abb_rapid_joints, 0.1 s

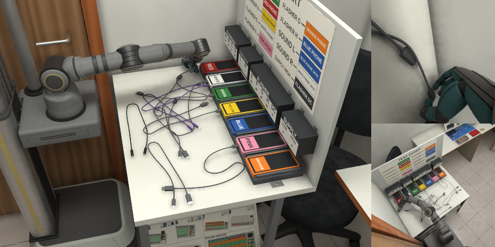R joints 7 79 52 41 -10 66 -119, 602 223 799, 32 20 -93, -54 84 0, 12, tips 15 22 90, 14 57 91, 5 37 62. Torso joints 486. Base. Camera 255 -1233 1760, 16 74 -65, 97 -22 -1
MoveAbsJ [6.9,79.2,52.5,40.7,-9.7,66.4,-119.5], vmax, fine, tool0;
g_MoveTo 11.9;
Set_thumb [14.6,22.1,90.3];
Set_index [14.5,56.8,91.1];
Set_middle [5.4,36.5,62.1];
Set_torso [485.5];
Set_base [0.0,0.0,0.0];

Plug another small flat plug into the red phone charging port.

MoveAbsJ [6.8,79.4,52.4,40.5,-9.8,66.4,-119.6], vmax, fine, tool0;
g_MoveTo 5.5;
Set_thumb [14.7,26.3,91.1];
Set_index [14.5,53.0,91.9];
Set_middle [5.4,36.7,62.0];
Set_base [0.0,0.1,0.0];
